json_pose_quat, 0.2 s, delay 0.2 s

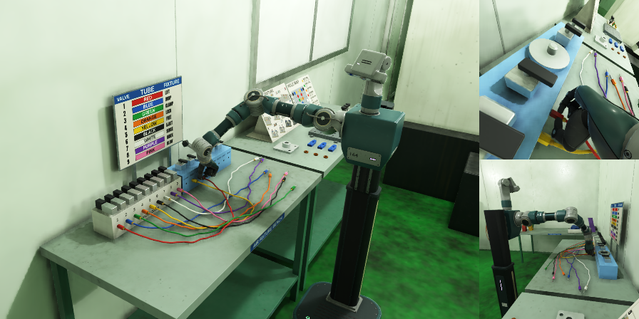R 230 -678 43, 15 -17 -97, -99 -1 -15, 2, tips 17 34 107, 19 57 109, 6 45 62, -10 43 56, -22 42 50. Base. Camera 1697 374 979, -79 -46 -42, -52 85 4
{"arm": {"position": [0.230, -0.678, 0.043], "rotation": [0.007, 0.701, -0.704, 0.112], "gripper": 0.002, "thumb": [0.017, 0.034, 0.107], "index": [0.019, 0.057, 0.109], "middle": [0.006, 0.045, 0.062], "ring": [-0.010, 0.043, 0.056], "little": [-0.022, 0.042, 0.050]}, "base": [0.000, 0.000, 0.000]}

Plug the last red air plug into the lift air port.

{"arm": {"position": [0.229, -0.695, 0.043], "rotation": [0.008, 0.701, -0.703, 0.115], "gripper": 0.000, "thumb": [0.020, 0.052, 0.095], "index": [0.022, 0.039, 0.097], "ring": [-0.011, 0.043, 0.056]}}
